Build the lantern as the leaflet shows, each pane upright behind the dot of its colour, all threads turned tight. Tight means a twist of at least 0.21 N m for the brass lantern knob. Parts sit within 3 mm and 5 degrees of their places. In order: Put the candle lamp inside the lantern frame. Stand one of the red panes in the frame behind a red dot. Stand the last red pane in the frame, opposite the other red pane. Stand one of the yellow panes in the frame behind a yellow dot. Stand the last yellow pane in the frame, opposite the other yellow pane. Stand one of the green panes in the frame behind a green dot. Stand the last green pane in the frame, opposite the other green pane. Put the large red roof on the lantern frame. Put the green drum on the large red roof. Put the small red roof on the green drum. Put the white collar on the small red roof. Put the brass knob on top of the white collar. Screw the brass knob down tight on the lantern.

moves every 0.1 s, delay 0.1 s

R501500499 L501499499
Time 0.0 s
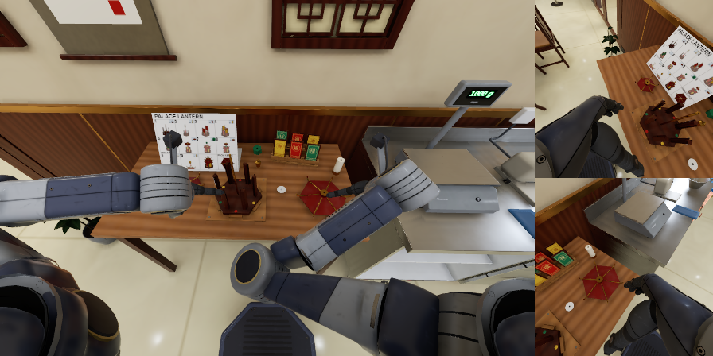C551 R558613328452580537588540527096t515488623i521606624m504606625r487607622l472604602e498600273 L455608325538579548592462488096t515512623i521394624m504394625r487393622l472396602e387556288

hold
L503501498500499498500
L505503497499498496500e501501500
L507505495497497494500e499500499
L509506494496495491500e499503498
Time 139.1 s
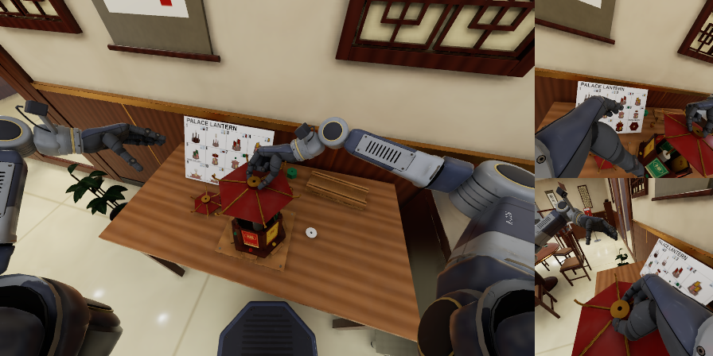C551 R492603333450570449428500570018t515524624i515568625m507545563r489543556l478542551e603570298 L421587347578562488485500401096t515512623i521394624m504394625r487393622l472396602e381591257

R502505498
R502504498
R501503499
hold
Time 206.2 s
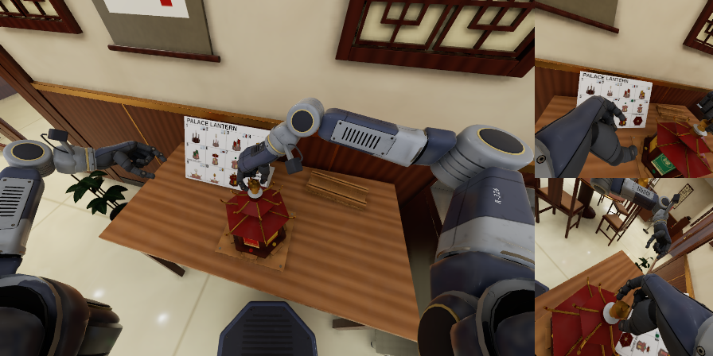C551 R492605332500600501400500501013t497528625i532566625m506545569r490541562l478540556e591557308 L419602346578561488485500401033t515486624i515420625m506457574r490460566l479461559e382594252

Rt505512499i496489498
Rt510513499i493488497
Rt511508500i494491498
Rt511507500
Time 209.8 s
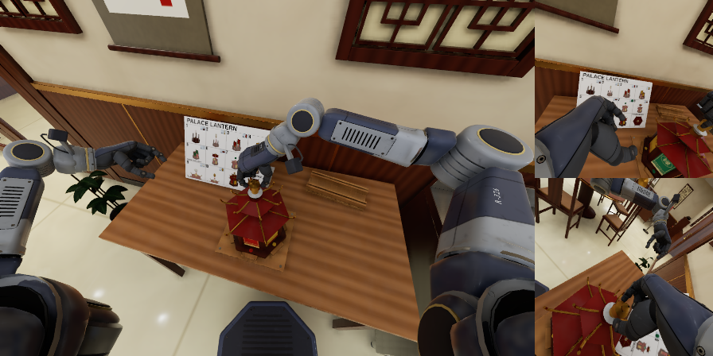C551 R492605332500600501400500501022t512522624i518572625m506545569r490541562l478540556e591557308 L419602346578561488485500401033t515486624i515420625m506457574r490460566l479461559e382593253

Rt484508500i515492500
Rt489509500i510491500
Rt499510500i502491499
Rt507512499i495489497
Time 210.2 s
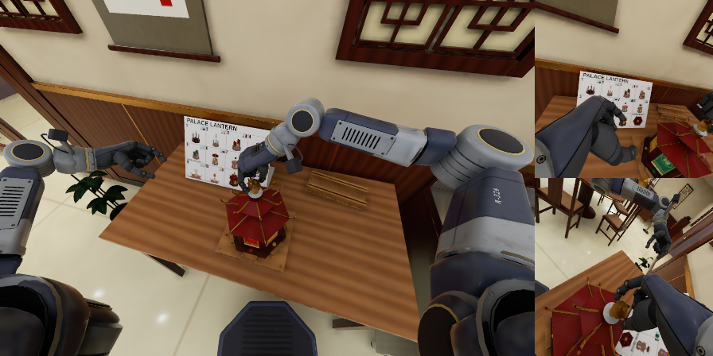C551 R492605332500600501400500501007t497531625i533563625m506545569r490541562l478540556e591557308 L419602346578561488485500401033t515486624i515420625m506457574r490460566l479461559e382594253

Rt510513499i492488497
Rt511507500i494491498
hold
R501500499t512507499i494492497
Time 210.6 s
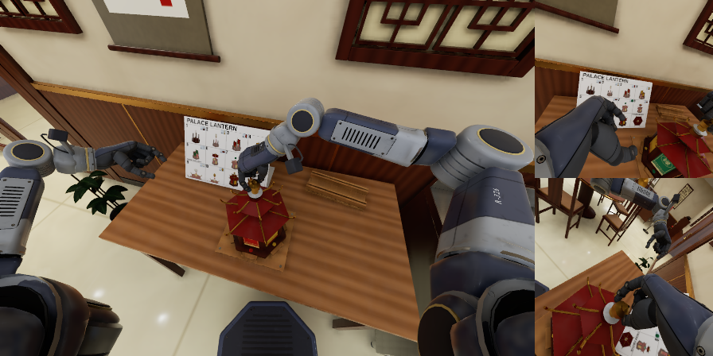C551 R492605332499600501400499501005t500533625i530562625m506545569r490541562l478540556e591557308 L419602346578561488485500401033t515486624i515420625m506457574r490460566l479461559e382593253

Rt512507498i493492496
Rt513508497i492492496
Rt513509497i492491496
Rt513511497i493490497
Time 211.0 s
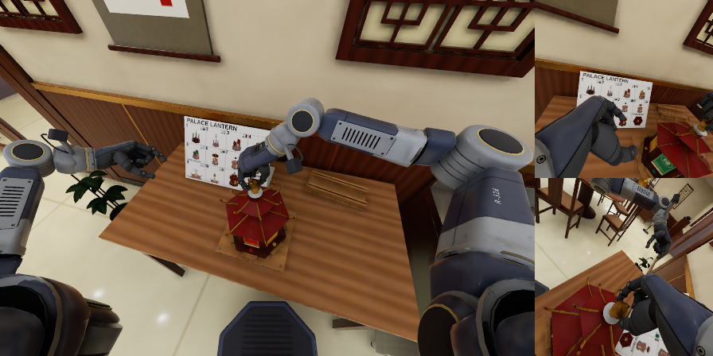C551 R492605332499600501400499501012t506528624i523566625m506545569r490541562l478540556e591558308 L419602346578561488485500401033t515486624i515420625m506457574r490460566l479461559e382593252

Rt512512497i494489497
hold
Rt504499500i498502500
Rt501496500i499505500
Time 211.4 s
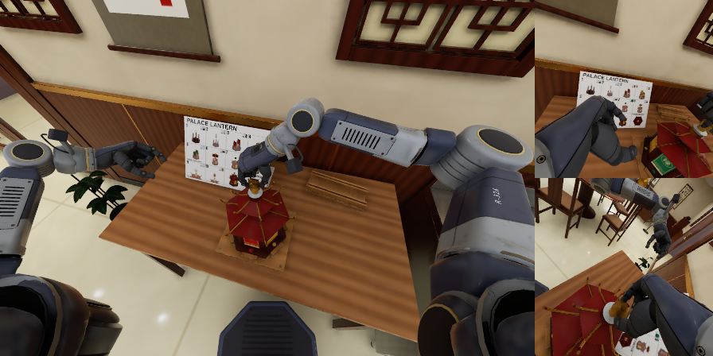C551 R492605332499600501400499501016t513526625i515568625m506545569r490541562l478540556e591558308 L419602346578561488485500401033t515486624i515420625m506457574r490460566l479461559e382593252

Ri500505500
Rt496498500i505503500
Rt489502500i512498500
Rt484506500i515494500
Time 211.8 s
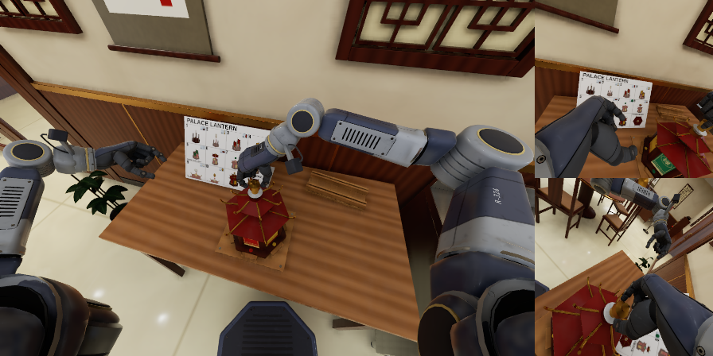C551 R492605332500600501400500501021t509523625i521572625m506545569r490541562l478540556e591558308 L419602346578561488485500401033t515486624i515420625m506457574r490460566l479461559e382594253

Rt486508499i513492499
Rt494509499i505491499
Rt504511499i497489498
Rt510513499i493488497
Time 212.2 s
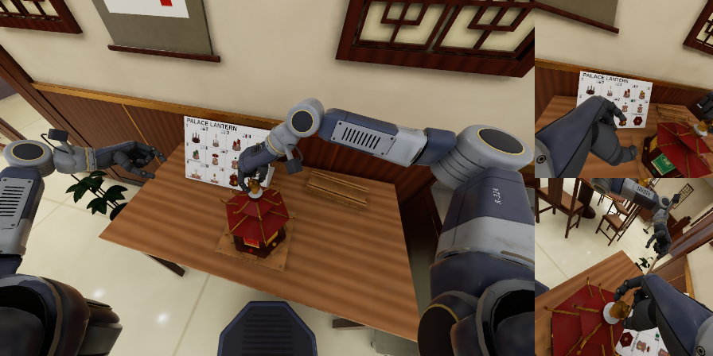C551 R492605332500600501400500501005t498533624i532561625m506545569r490541562l478540556e591558308 L419602346578561488485500401033t515486624i515420625m506457574r490460566l479461559e382593252

Rt511508500
Rt511507500i494491498
Rt511507499i493492497
Rt512507499i493492497
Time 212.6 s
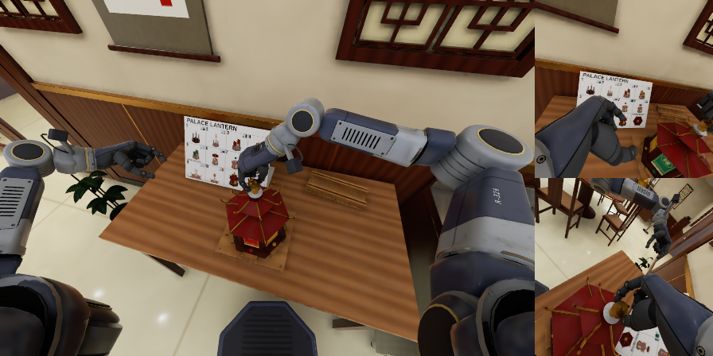C551 R492605332499600501400499501006t502533625i529562625m506545569r490541562l478540556e591558308 L419602346578561488485500401033t515486624i515420625m506457574r490460566l479461559e382593252

Rt512507498i493492496
Rt512508497i493491496
Rt512510497i493491497
Rt511511497i493489497
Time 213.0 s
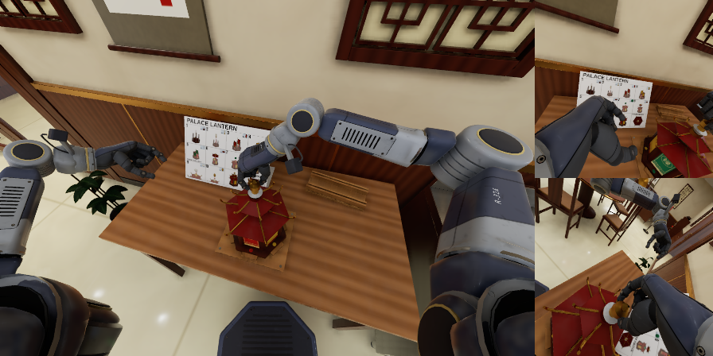C551 R492605332500600501400500501013t508528625i522566625m506545569r490541562l478540556e591558308 L419602346578561488485500401033t515486624i515420625m506457574r490460566l479461559e382593252

Rt510513497i495489497
Rt504500500i496501500
Rt502497500i499503500
Rt501496499i500505499
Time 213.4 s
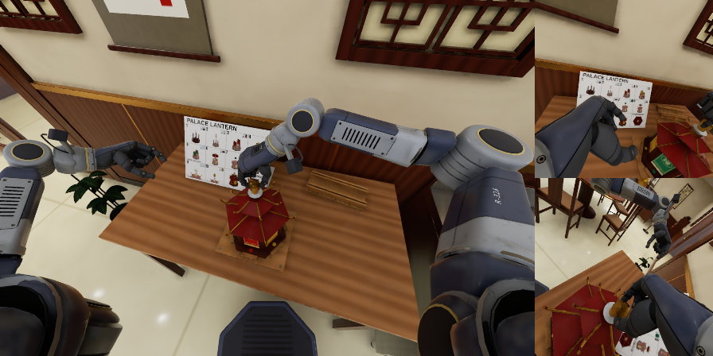C551 R492605332500600501400500501017t514525625i515569625m506545569r490541562l478540556e591558308 L419602346578561488485500401033t515486624i515420625m506457574r490460566l479461559e382594252

Rt498497499i503503499
Rt491500500i509501500
Rt485504500i514496500
Rt484508500i514492500
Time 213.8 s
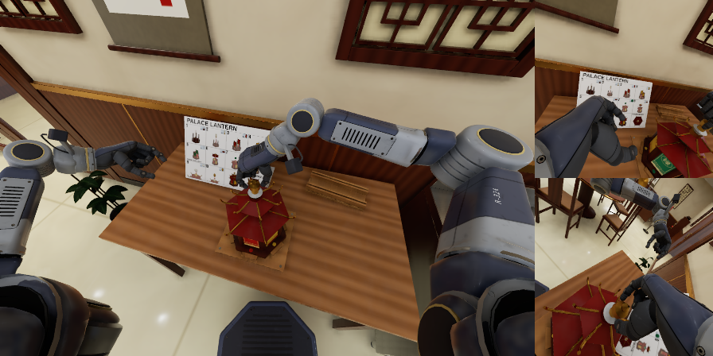C551 R492605332500600501400500501020t505523625i525571625m506545569r490541562l478540556e591558308 L419602346578561488485500401033t515486624i515420625m506457574r490460566l479461559e382594253

Rt491509500i508491500
Rt501511499i501490499
Rt508513499i494488498
Rt510512499i493488497
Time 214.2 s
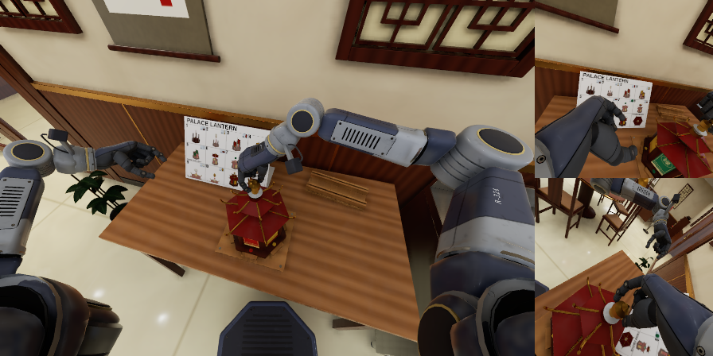C551 R492605332500600501400500501004t498534624i532561625m506545569r490541562l478540556e591558308 L419602346578561488485500401033t515486624i515420625m506457574r490460566l479461559e382594252

Rt511507500i494491497
Ri494492497
Rt512506499i493492497
Rt512507498i492492496
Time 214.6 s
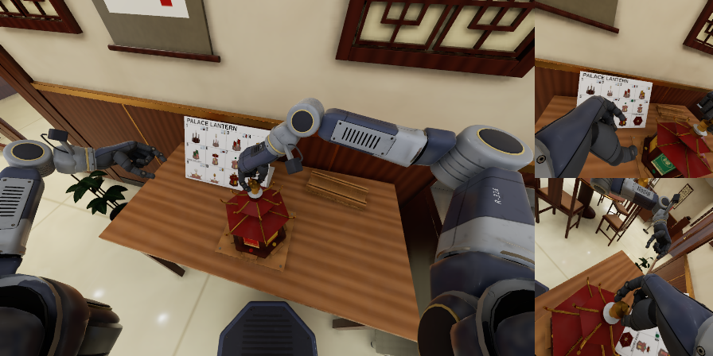C551 R492605332499600501400499501007t501532625i528562625m506545569r490541562l478540556e591558308 L419602346578561488485500401033t515486624i515420625m506457574r490460566l479461559e382593252

Rt513508497i492492496
Rt514510497i493491496
Rt513511497i494490497
Rt511513497i495489497
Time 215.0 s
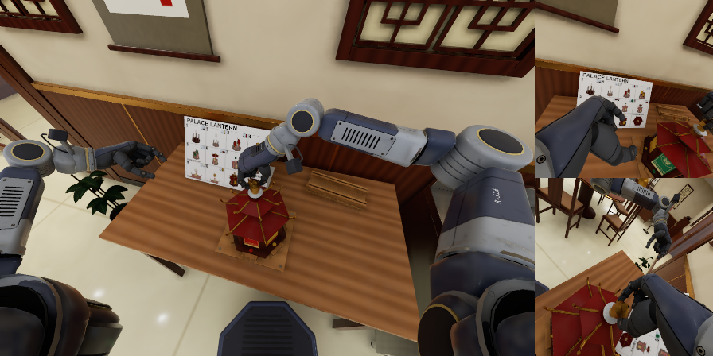C551 R492605332499600501400499501014t509527625i520567625m506545569r490541562l478540556e591558308 L419602346578561488485500401033t515486624i515420625m506457574r490460566l479461559e382593252

Rt509513497
Rt503499500i498502500
Rt501496500i499505500
Rt500496500i501505500
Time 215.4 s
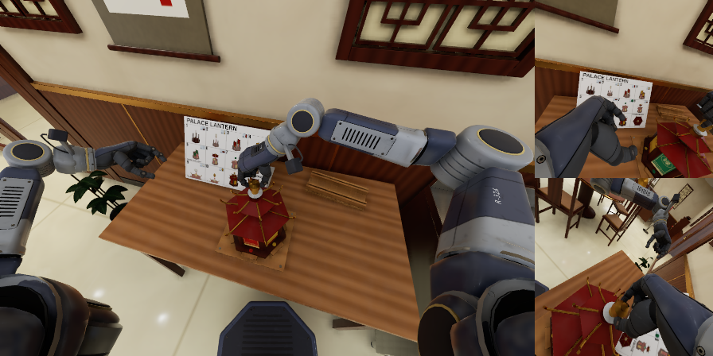C551 R492605332499600501400499501018t514524625i515570625m506545569r490541562l478540556e591558308 L419602346578561488485500401033t515486624i515420625m506457574r490460566l479461559e382594252

Rt494498500i506502500
Rt488502500i513497500
Rt484507500i515493500
Rt488509499i511491499
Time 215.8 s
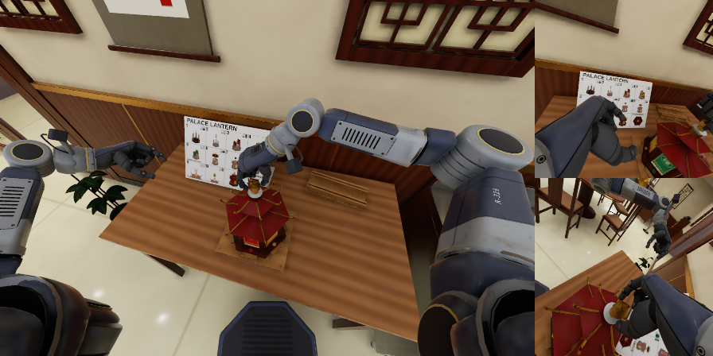C551 R492605332500600501400500501017t502525625i528569625m506545569r490541562l478540556e591557308 L419602346578561488485500401033t515486624i515420625m506457574r490460566l479461559e382594253

Rt496510499i503491499
Rt505512499i496490498
Rt510512499i493488497
Rt511508500i494491498
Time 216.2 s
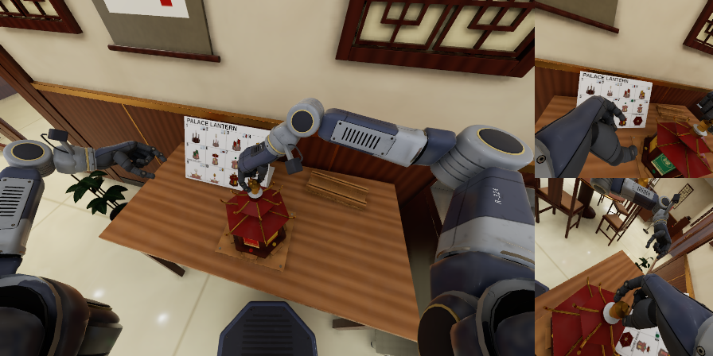C551 R492605332500600501400500501004t498534624i531561625m506545569r490541562l478540556e591558308 L419602346578561488485500401033t515486624i515420625m506457574r490460566l479461559e382594253

Rt511507500
Rt512507499i494492497
Rt512507498i493491496
Rt513508498i492491496
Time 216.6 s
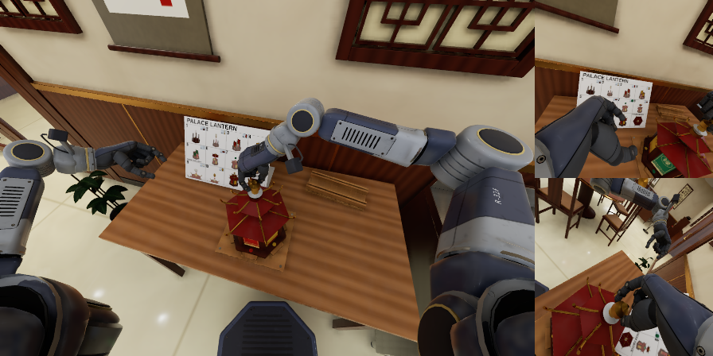C551 R492605332499600501400499501008t502531625i528563625m506545569r490541562l478540556e591558308 L419602346578561488485500401033t515486624i515420625m506457574r490460566l479461559e382594252

Rt513509497i492491496
Rt513511497i493490497
Rt512512497i494489497
hold
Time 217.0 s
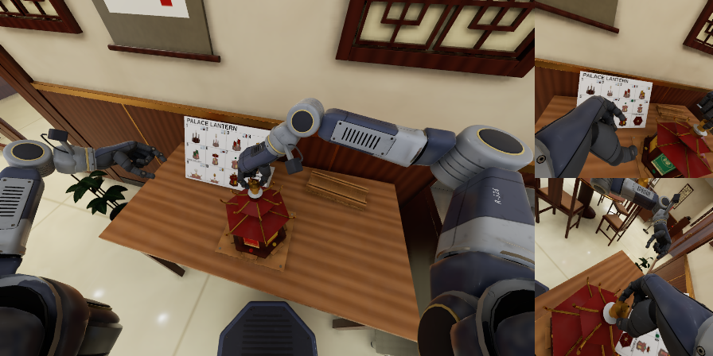C551 R492605332499600501400499501014t511527625i518567625m506545569r490541562l478540556e591558308 L419602346578561488485500401033t515486624i515420625m506457574r490460566l479461559e382593252

Rt504499500i497501500
Rt502497499i499504499
Rt501496499i499505499
Rt497497500i504503500
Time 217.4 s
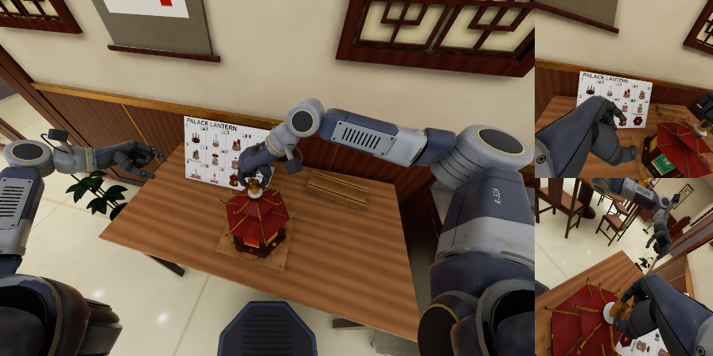C551 R492605332500600501400500501019t514524624i515571625m506545569r490541562l478540556e591558308 L419602346578561488485500401033t515486624i515420625m506457574r490460566l479461559e382594252

R501500499t490500500i510500500
Rt484505500i515494500
Rt485509500i514492500
Rt493510500i507491500
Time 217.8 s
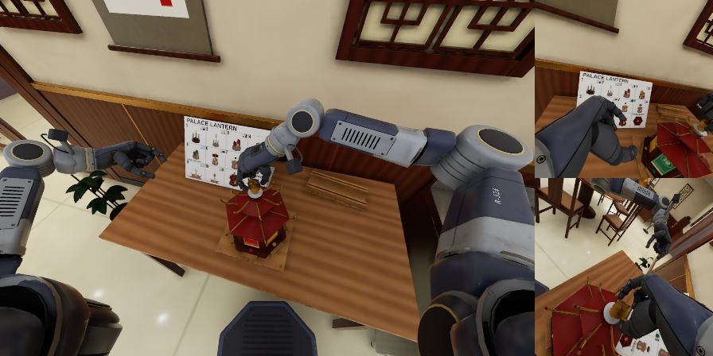C551 R492605332500600501400500501015t498526625i531567625m506545569r490541562l478540556e591558308 L419602346578561488485500401033t515486624i515420625m506457574r490460566l479461559e382594253

Rt503511500i499490499
Rt509513499i493488497
Rt510512499i493489497
Rt511507500i494492498
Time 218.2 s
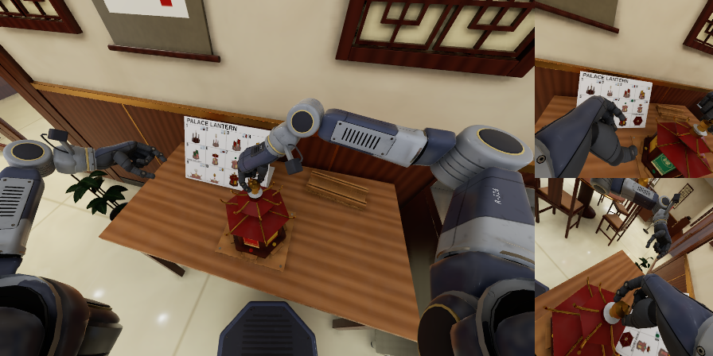C551 R492605332500600501400500501004t499534624i531561625m506545569r490541562l478540556e591558308 L419602346578561488485500401033t515486624i515420625m506457574r490460566l479461559e382594252

Ri494492497
Rt512507499i493492497
Rt513508498i493492496
Rt513509497i492492496
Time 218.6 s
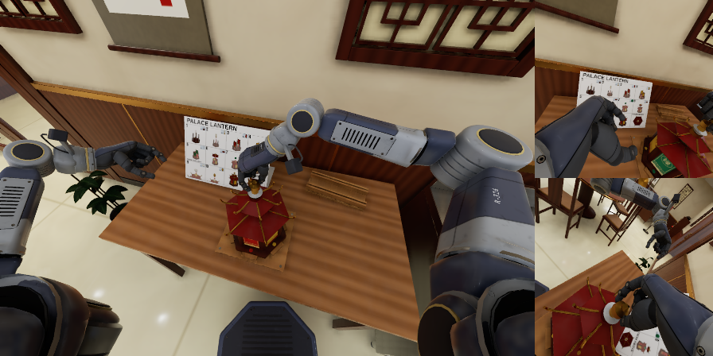C551 R492605332500600501400500501009t503530625i526564625m506545569r490541562l478540556e591558308 L419602346578561488485500401033t515486624i515420625m506457574r490460566l479461559e382594253

Rt513510496i493491496
Rt513512497i494490497
Ri495489497
Rt509514496
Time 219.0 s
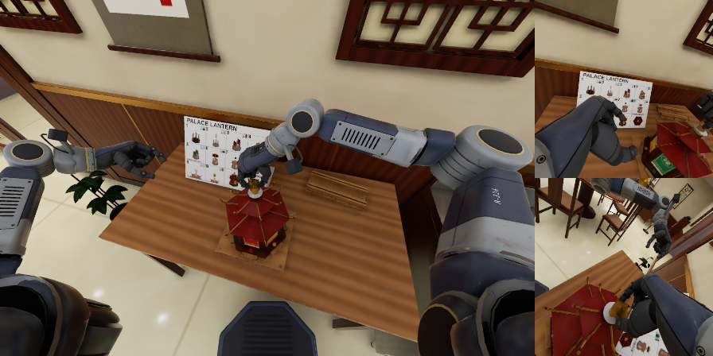C551 R492605332499600501400499501015t512526625i517567625m506545569r490541562l478540556e591558308 L419602346578561488485500401033t515486624i515420625m506457574r490460566l479461559e382593252

Rt503498499i498503500
Rt501495499i500505500
Rt499496500i502504500
Rt492499500i507501500
